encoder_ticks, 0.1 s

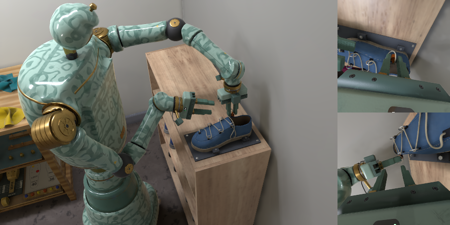R joints 29 -9 -60 95 -22 -79 -14, 505 116 135, 96 16 -24, -22 -10 -97, 39. L joints 101 16 -117 61 133 -78 -5, 597 130 98, 5 -9 -99, 91 40 1, 18. Torso joints 386. Base. Camera 533 -793 1016, -16 69 -70, 99 13 -9
2377,1944,1364,3126,1801,1147,1884,39,3201,2236,720,2741,3558,1156,1994,18,386,0,0,2048

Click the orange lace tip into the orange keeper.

2377,1944,1364,3126,1801,1147,1883,39,3200,2235,720,2743,3558,1157,1994,18,386,0,0,2048
